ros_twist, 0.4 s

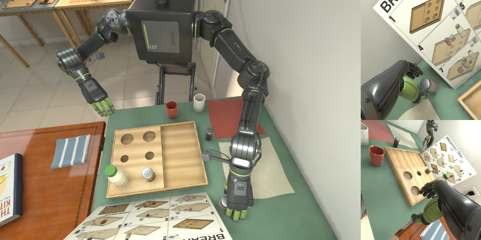R 402 -202 922, 0 0 -100, 65 76 0, 62, tips 15 8 124, 21 86 126, 4 86 125, -12 86 122, -27 85 110. L 704 323 848, 0 0 -100, -100 -7 0, 47, tips 16 -19 124, 21 -80 125, 4 -83 125, -12 -83 122, -27 -81 111. Base. Camera 818 195 1465, -57 -10 -82, -13 99 -3

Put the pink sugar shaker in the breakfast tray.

right_twist: {linear: {x: 0.000, y: 0.000, z: 0.000}, angular: {x: 0.00, y: 0.00, z: 0.00}}
right_gripper: {position: 0.062}
right_thumb: {thumb_x: 0.000, thumb_y: 0.000, thumb_z: 0.000}
right_index: {index_x: 0.000, index_y: 0.000, index_z: 0.000}
right_middle: {middle_x: 0.000, middle_y: 0.000, middle_z: 0.000}
right_ring: {ring_x: 0.000, ring_y: 0.000, ring_z: 0.000}
right_little: {little_x: 0.000, little_y: 0.000, little_z: 0.000}
left_twist: {linear: {x: 0.000, y: 0.000, z: -0.065}, angular: {x: 0.00, y: 0.00, z: 0.00}}
left_gripper: {position: 0.055}
left_thumb: {thumb_x: -0.001, thumb_y: 0.008, thumb_z: -0.002}
left_index: {index_x: 0.000, index_y: 0.003, index_z: -0.001}
left_middle: {middle_x: 0.000, middle_y: 0.005, middle_z: -0.001}
left_ring: {ring_x: 0.000, ring_y: 0.000, ring_z: 0.000}
left_little: {little_x: 0.000, little_y: 0.000, little_z: 0.000}
cmd_vel: {linear: {x: 0.000, y: 0.000}, angular: {z: 0.000}}
